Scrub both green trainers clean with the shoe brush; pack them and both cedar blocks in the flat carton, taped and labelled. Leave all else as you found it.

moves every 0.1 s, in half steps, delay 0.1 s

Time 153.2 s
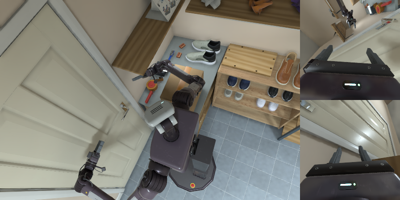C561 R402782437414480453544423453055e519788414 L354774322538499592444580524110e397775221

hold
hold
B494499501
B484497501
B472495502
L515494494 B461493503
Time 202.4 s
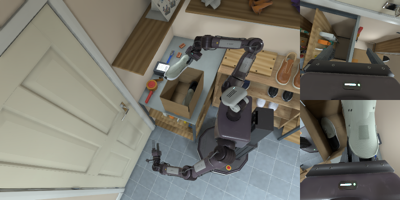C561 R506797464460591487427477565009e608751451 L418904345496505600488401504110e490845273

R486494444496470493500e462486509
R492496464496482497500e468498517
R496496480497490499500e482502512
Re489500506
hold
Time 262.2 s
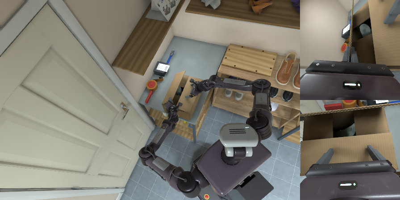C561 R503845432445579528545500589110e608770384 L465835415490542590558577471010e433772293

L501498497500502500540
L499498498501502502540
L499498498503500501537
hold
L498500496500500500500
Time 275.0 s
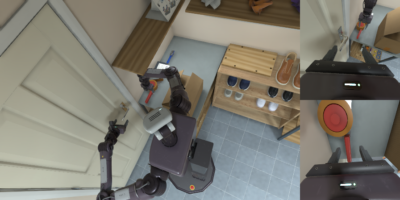C561 R415868455500600500589500455060e479771429 L374807367507561579599504488080e378763236

R499506498
R497518499
R496536500
R492548502
R494550501
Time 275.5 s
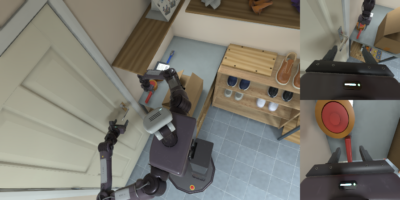C561 R414875456500600499589500455060e476773428 L374807367507561579599504488080e378763236

R496548500
R499544498
R501536497
R503528496
R503520496
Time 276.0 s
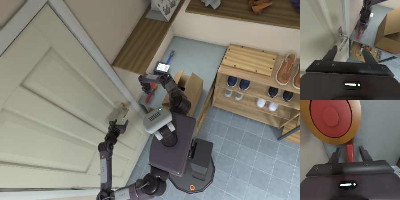C561 R413887457500600500589500455060e468779422 L374807367507561579599504488080e378763236

R503508496
hold
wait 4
R502496495
hold
hold
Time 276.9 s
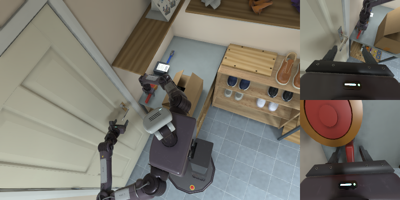C561 R413890456500600500589500455060e466781421 L374807367507561579599504488080e378763236

R503496496
hold
R503496496500500500460
R503496496500500500460
R503496496502500499460
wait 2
R503498496500500500460
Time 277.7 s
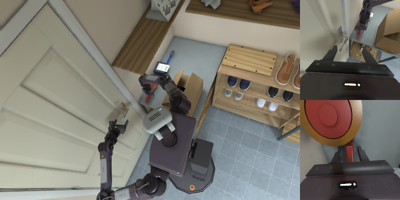C561 R413889456500600500589500455040e466781421 L374807367507561579599504488080e378763236

R503498496500500500467
R502496495
hold
hold
hold
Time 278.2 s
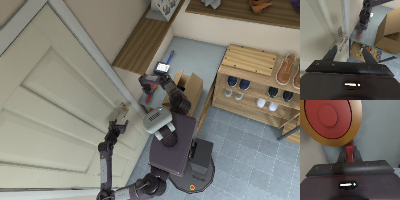C561 R413889456500600500589500455022e466781421 L374807367507561579599504488080e378763236

hold
R503492496
R504482495
R504466495
R509450495
R511438494
R510434493
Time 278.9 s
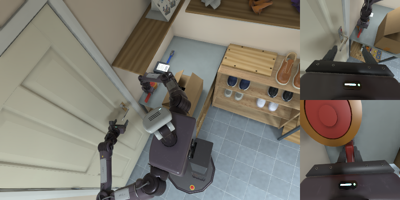C561 R414882456500600500589499455022e471778424 L374807367507561579599504488080e378763236

R508444493
R504462495
R503478496
hold
R504494498
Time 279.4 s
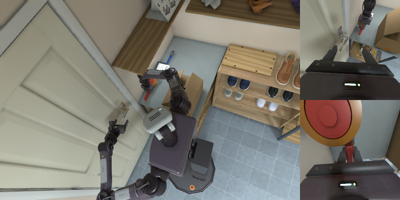C561 R415872455500600499589499455022e477773428 L374807367507561579599504488080e378763236

hold
hold
hold
R511492503504504500500 L502496495
R523490513505508497500 L502492495499500503500
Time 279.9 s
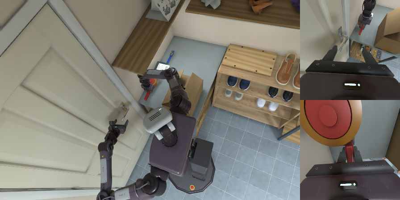C561 R415872455500600499589500454022e477772428 L374807367507561579599504488080e378763236

R542484527506512494500 L503490496
R559478541508516493500 L503492496499498503500
R579472558510524490500 L503492496
R594466565511528487500 L503490496499500503500
R605464568511530487500 L502488495500500504500
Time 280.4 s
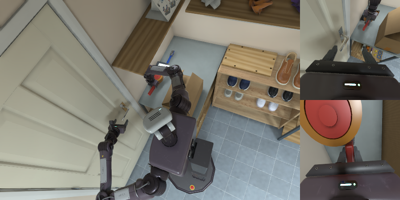C561 R431867467507600504580497440022e484769430 L374805366505562578599506489080e377762236

R608464567511532487500 L503484494498498505500
R610462561511532487500 L502482492497498506500
R612460556511532487500 L502480492497498506500
R615460549511534487500 L501478493499498507500
R617460544511536487500 L502480495499498507500
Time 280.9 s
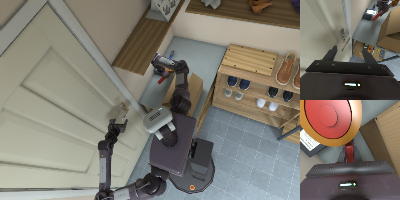C561 R461858485521597508557495418022e495762432 L375800366500564577599512490080e377759236

R619458536511536487500 L502480495497498506500
R622458528511534487500 L503480494497498506500
R623458522509536488500 L502480492498498508500
R625458517509538488500 L501478493499498507500
R624458506509536488500 L502480492498498505500
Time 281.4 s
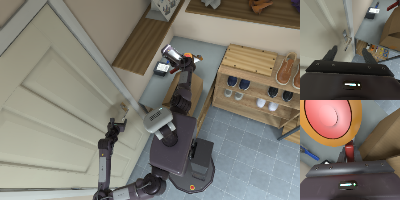C561 R495848495533594507524499403022e505754432 L375795365494565575598519492080e376756237

R626458498509538488500 L502480492497498506500
R627458491510538490500 L502480495497498506500
R626460485510538490500 L502484495498498505500
R623460479508538489500 L502486495500498504500
R615462477508536489500 L501490493499500503500
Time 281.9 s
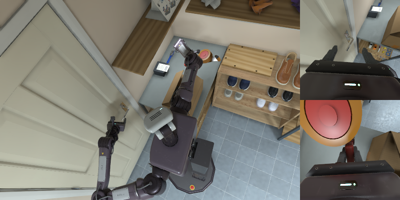C561 R530838494542591500486506401022e515744429 L375790364489567574597524493080e375752238

R597466477507532492500 L502492495499500503500
R578472481505526493500e504506500 L500492496499498503500
R554480487503516494500 L500494496
R531488490502508495500 L501494497499500503500
R516490491500504496500
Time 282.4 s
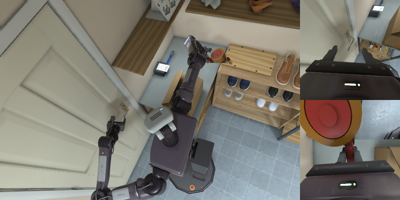C561 R551832491545589493463512408022e519739427 L375789364487567573596526494080e375751239

L502498495
L502498495
hold
hold
hold
R502496495498500496500
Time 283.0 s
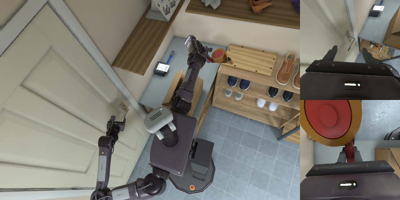C561 R552831490546588492462512408022e519739428 L375788364487567573596526493080e375751239

R502498495
hold
hold
hold
B499500499
B494498491
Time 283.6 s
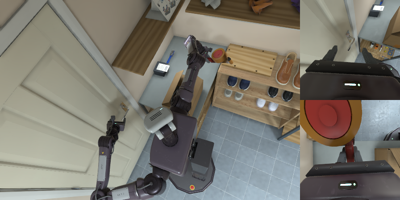C561 R552832490547588492462511408022e518741428 L375788364487567573596526493080e375751239

B485494475
R509496495 B475490459
B467487446
B461486438
R508498493502500499500 B460485435
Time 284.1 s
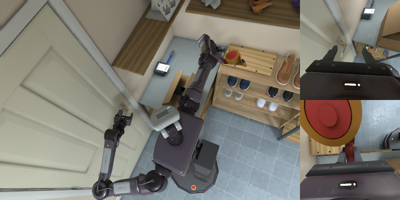C561 R584831481546588486452512413022e544741423 L393789376495567574595526482080e379750252

B462486438
B467488446
B474491459
B484494474
B494498488
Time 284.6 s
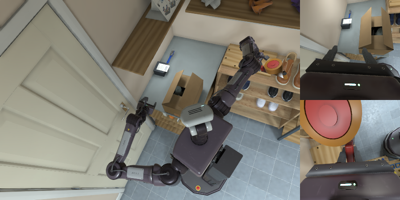C561 R644832453541588477434512426022e591739405 L435788392511567573589527462080e392751274

B498497489
B494491476
B487484458
B482479445
B479476437
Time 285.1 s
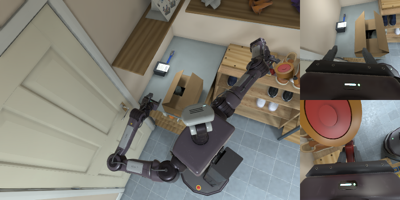C561 R660831442540588473428513432022e606741399 L445789400519567572585525454080e397751286

B478476435
B479478439
B483481448
B488486461
B493492477
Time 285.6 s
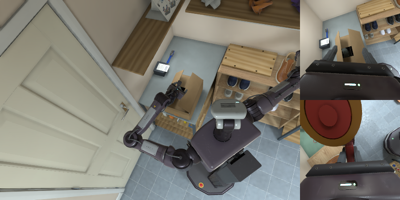C561 R711832404531588465413512451022e645739375 L494788414534567566572527436080e415751315

hold
hold
hold
hold
hold
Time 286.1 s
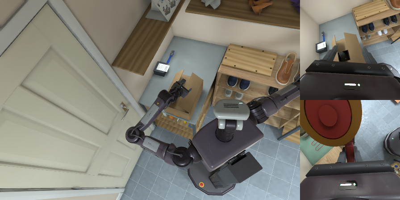C561 R716831397531588464412512455022e650740371 L498788416537567564569526433080e418751320

R502498495 L503496494
R497502495 L500504496
R495514496e497524504 L496518497e503520505
R495528496e499542503 L495534498e503536505
R495540496e498550505 L496544497e503542505
